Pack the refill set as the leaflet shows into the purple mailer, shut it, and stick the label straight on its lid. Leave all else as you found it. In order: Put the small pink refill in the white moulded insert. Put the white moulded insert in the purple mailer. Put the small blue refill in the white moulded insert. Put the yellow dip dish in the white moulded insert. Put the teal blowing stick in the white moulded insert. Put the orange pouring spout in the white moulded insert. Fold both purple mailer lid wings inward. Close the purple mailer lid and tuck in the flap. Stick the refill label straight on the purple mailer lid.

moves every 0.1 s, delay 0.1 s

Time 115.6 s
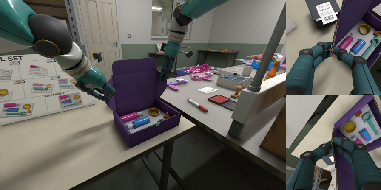C525 R528534379479597510478505403000t500493645i512506646m488508646e574457309 L473544344516579560596501473000t500505645i512493645m488490647e423457261 E480525

R498500496497518500500 L507500500500481500500
R497499495498518499500e496489498 L506500500500481500500
R497500495498518499500e494489498 L507500501500482500500
R497500496498518499500 L507500501500482500500
R497501497498515499500 L506500501500484499500
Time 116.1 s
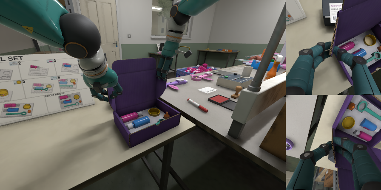C525 R527534377484598512447501415000t500493645i512506646m488508646e573452309 L476544344496579562600501506000t500505644i512493646m488490647e431459264 E480525

R498500498499508500500 L503500501500490499500
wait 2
Rt500513493i500495497m500491495
Rt500501500i500509499m500509499
Rt500501500i500514503m500515503
R499500500t500500501i500519505m500519505
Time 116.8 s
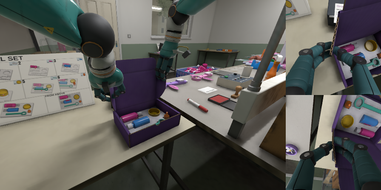C525 R527534376485598512438500421000t500494645i512509646m488510646e571451309 L477543344489579561598500518000t500505644i512493646m488490647e435460266 E480525

Rt500501500i500519504m500519504 Lt500477486m500524487
Rt500501499i500520503m500520502
Ri500520502m500520501
Ri500520500m500520500
Ri500520499m500520499
